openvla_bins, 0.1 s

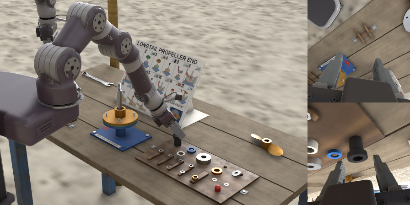R 97 110 1869, 57 67 47, -25 -41 88, 56. L -406 -189 1929, 1 91 42, 0 -42 91, 60. Base. Camera 945, 0 -91 -42

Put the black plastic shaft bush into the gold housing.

128 128 128 128 128 128 152 128 128 128 128 128 128 162 128 128 128
